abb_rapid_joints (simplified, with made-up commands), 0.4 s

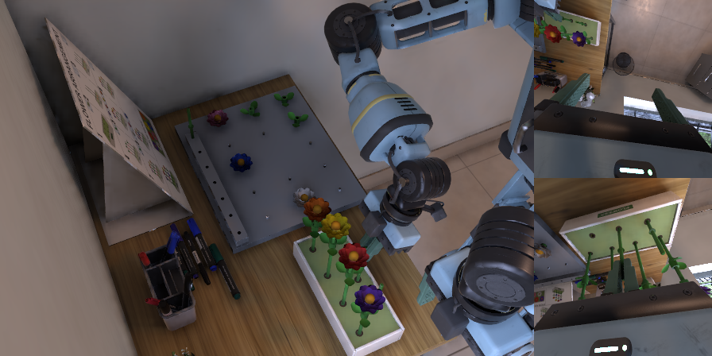R joints 82 26 -96 112 46 -83 92, 426 -66 162, 39 0 -92, 1 100 0, 6. L joints 119 35 -90 83 -75 103 -130, 501 208 466, 0 0 -100, 0 100 0, 110. Torso joints 509. Base. Camera 812 362 1178, -24 -53 -81, -91 41 -1
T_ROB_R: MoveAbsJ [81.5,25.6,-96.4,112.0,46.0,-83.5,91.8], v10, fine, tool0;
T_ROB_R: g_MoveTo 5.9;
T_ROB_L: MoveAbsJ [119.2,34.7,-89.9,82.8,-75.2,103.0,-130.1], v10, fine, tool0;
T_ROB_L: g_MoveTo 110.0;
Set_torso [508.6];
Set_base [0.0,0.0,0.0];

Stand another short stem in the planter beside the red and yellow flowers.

T_ROB_R: MoveAbsJ [80.2,25.4,-97.0,111.0,44.6,-82.4,91.7], v20, fine, tool0;
T_ROB_R: g_MoveTo 0.0;
Set_base [-0.2,-0.2,0.0];
